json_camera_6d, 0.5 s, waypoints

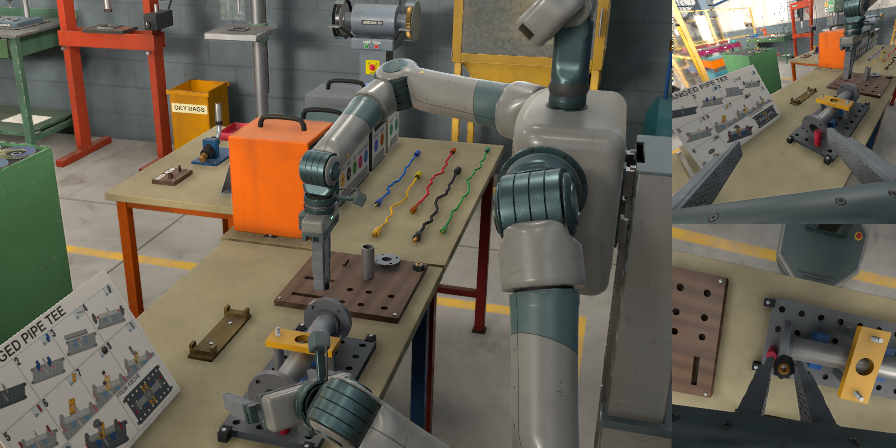R -30 124 1851, 1 92 38, -26 37 -89, 31. L -96 251 1286, -41 7 91, 89 -19 42, 128. Base. Camera 986, -1 -92 -38
{"right": {"position": [-0.030, 0.124, 1.851], "rotation": [0.966, 0.087, -0.243, -0.258, 0.372, -0.892], "gripper": 0.031}, "left": {"position": [-0.096, 0.251, 1.286], "rotation": [-0.198, -0.980, -0.015, 0.890, -0.186, 0.416], "gripper": 0.128}, "base": [0.000, 0.000, 0.000]}

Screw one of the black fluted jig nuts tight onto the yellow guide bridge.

{"right": {"position": [-0.110, 0.145, 1.736], "rotation": [0.976, -0.090, 0.196, 0.216, 0.370, -0.904], "gripper": 0.000}, "left": {"position": [-0.097, 0.252, 1.286], "rotation": [-0.197, -0.980, -0.015, 0.890, -0.185, 0.416], "gripper": 0.128}, "base": [0.000, 0.000, 0.000]}
